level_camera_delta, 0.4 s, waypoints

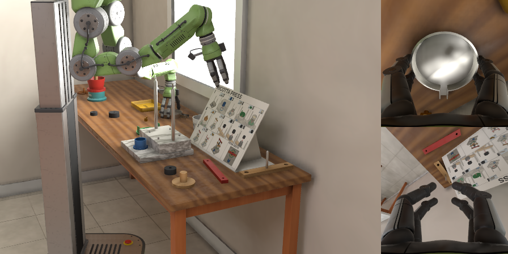R 119 406 1895, 34 94 0, 10 -4 99, 29, tips 18 -23 146, 18 22 147, -18 22 146, -18 -23 147. L -108 761 2704, 0 100 0, 38 0 92, 122, tips 19 69 147, 18 -69 147, -18 -69 147, -18 68 147. Base. Camera 1540, 0 30 95, 100 0 0

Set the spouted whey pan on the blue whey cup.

R500500500500500500501t500500499i500500500m500500500r500500500 L500495499500500500483t500473504i500539504m500540504r500459503 B500500500
